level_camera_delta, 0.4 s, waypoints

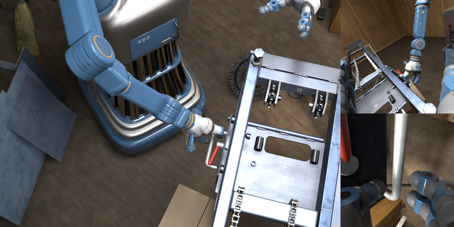R 117 1593 625, 64 76 -7, -74 64 18, 28, tips 0 -27 116, 15 24 118, -15 24 118. L 310 1286 854, -70 8 -71, -66 32 68, 115, tips 0 72 116, 15 -71 117, -15 -71 117. Camera 2314, -1 92 40, 100 1 0

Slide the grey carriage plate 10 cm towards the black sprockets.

R502503500500500500485t500508500i500491500m500491500 L500500500
